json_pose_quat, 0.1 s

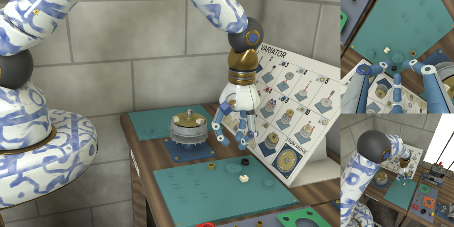R 551 -102 903, 0 0 -100, -22 98 0, 29, tips 0 -23 146, 19 11 147, -19 11 147. Base. Camera 205 -702 1265, 26 88 -40, 96 -29 0
{"arm": {"position": [0.551, -0.102, 0.903], "rotation": [0.001, 0.109, -0.994, 0.000], "gripper": 0.029, "thumb": [0.000, -0.023, 0.146], "index": [0.019, 0.011, 0.147], "middle": [-0.019, 0.011, 0.147]}, "base": [0.000, 0.000, 0.000]}

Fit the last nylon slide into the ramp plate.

{"arm": {"position": [0.555, -0.116, 0.891], "rotation": [-0.002, 0.275, -0.961, 0.002], "gripper": 0.028, "index": [0.019, 0.011, 0.146], "middle": [-0.019, 0.011, 0.146]}}
